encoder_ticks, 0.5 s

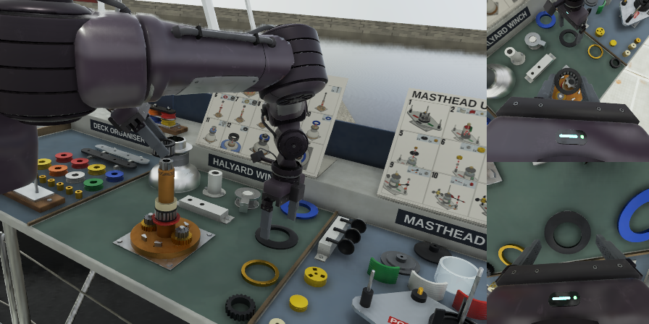R joints 91 28 -121 58 -64 16 -139, 599 -272 38, -1 0 -100, 99 -12 -1, 110. L joints 102 33 -102 125 -48 -19 -55, 436 -56 224, 39 -51 -77, -79 -61 0, 48. Torso joints 805. Base. Camera -148 -561 501, 82 44 -37, 50 -86 8
3079,2367,672,2710,1322,2232,464,110,3213,2423,886,3471,1504,1828,1419,48,805,0,0,2048

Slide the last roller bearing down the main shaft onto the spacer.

3079,2368,672,2711,1323,2232,464,110,3206,2392,889,3462,1500,1812,1439,37,805,0,0,2048
